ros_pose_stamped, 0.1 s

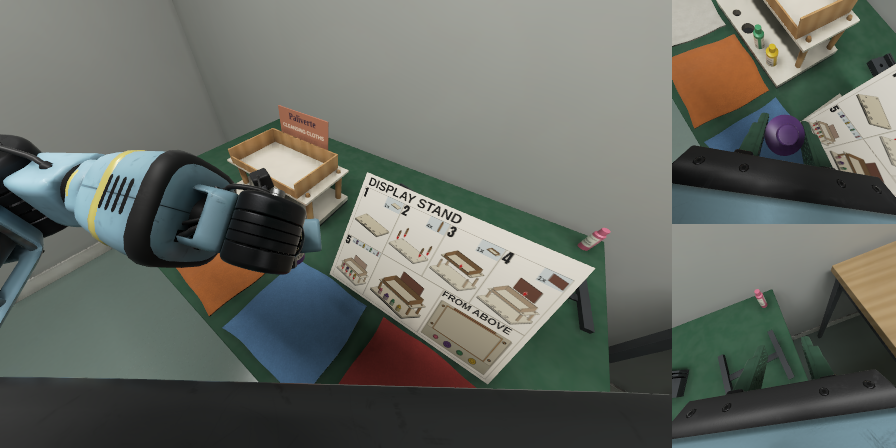R 351 -623 1038, 49 -51 -71, -72 -70 0, 48. L 426 94 1028, 58 8 -81, 14 -99 0, 42. Base. Camera 163 2 1372, 67 2 -74, 2 -100 0
right_pose: {position: {x: 0.3512, y: -0.6227, z: 1.0383}, orientation: {x: 0.851, y: -0.358, z: 0.353, w: 0.151}}
right_gripper: {position: 0.0480}
left_pose: {position: {x: 0.4263, y: 0.0936, z: 1.0280}, orientation: {x: -0.950, y: -0.065, z: -0.304, w: 0.023}}
left_gripper: {position: 0.0421}
base: {forward: 0.0000, left: 0.0000, turn_left: 0.000}

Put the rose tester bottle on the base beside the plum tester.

right_pose: {position: {x: 0.3499, y: -0.6224, z: 1.0388}, orientation: {x: 0.851, y: -0.358, z: 0.354, w: 0.150}}
left_pose: {position: {x: 0.4251, y: 0.0934, z: 1.0285}, orientation: {x: -0.950, y: -0.066, z: -0.305, w: 0.024}}
left_gripper: {position: 0.0280}
base: {forward: 0.0062, left: -0.0023, turn_left: 0.041}
